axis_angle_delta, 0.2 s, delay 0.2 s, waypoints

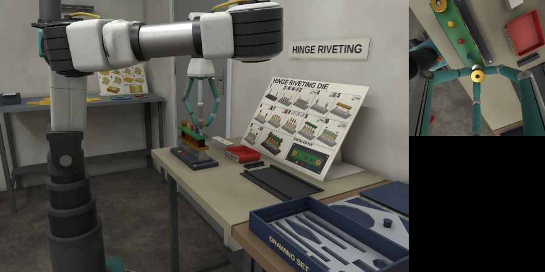R 402 -93 140, 0 0 -100, 56 -83 0, 22, tips 0 -17 199, 16 9 199, -15 8 199. Base. Camera 28 -931 356, 40 88 -27, 91 -42 0

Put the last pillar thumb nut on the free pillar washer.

position: 0.0 0.0 -0.8; rotation: -0.02 -0.16 -0.99 0.5; gripper: 0.8; thumb: 0.0 0.8 -0.2; index: -1.2 -0.7 -0.5; middle: 1.0 -0.5 -0.3
base: 0.0 0.0 0.0
